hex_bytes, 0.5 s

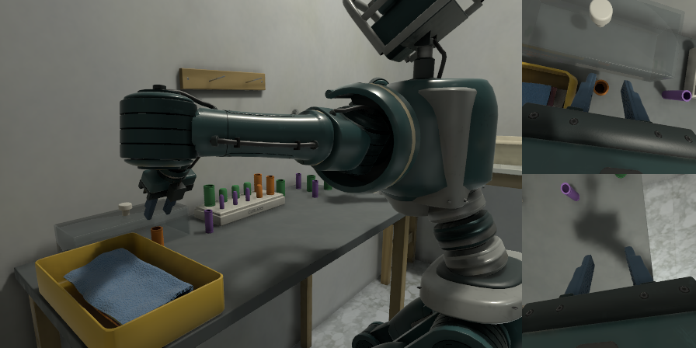R 345 161 1210, -18 97 17, 69 0 73, 47. L -246 242 790, -41 82 39, 68 0 73, 39. Base. Camera 345, 0 20 98, 100 2 0

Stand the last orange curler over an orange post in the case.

80080080080080080091E7D27B58337EB7FF815A50800800800
